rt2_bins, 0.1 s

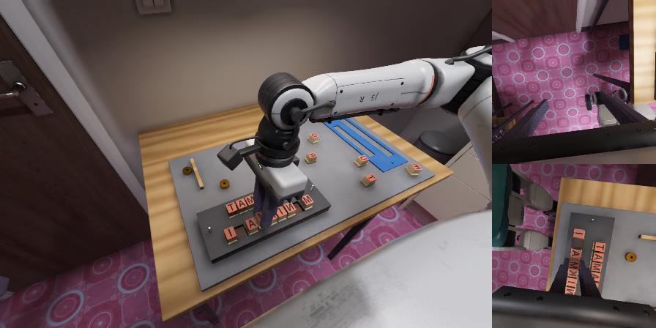R 318 -156 70, -8 11 -99, 100 -1 -8, 23. L 350 330 140, 0 0 -100, 1 -100 0, 128. Base. Head -25 47. Camera 142 -34 463, 62 -29 -73, -42 -91 0

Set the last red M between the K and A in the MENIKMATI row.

0 128 127 127 128 128 128 255 128 128 128 128 128 128 0 128 128 128 128 128
